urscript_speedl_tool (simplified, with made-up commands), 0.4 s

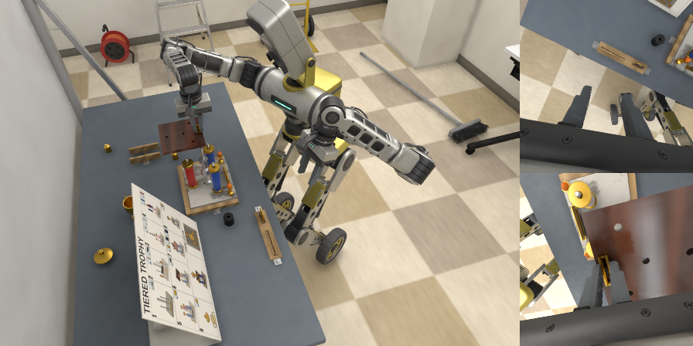R -245 867 1032, 0 100 0, -96 0 -27, 12. L 103 813 748, -26 95 -15, -48 0 88, 42. Base. Camera 1106, -3 73 68, 100 4 0

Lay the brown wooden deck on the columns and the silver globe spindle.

right: speedl(in_tool([0.121, -0.107, 0.013, 0.00, 0.00, 0.00]), a=5)
right: rq_move(254)
left: speedl(in_tool([0.000, 0.000, 0.000, 0.00, 0.00, 0.00]), a=5)
left: rq_move(158)
set_base([0.000, 0.000, 0.000])
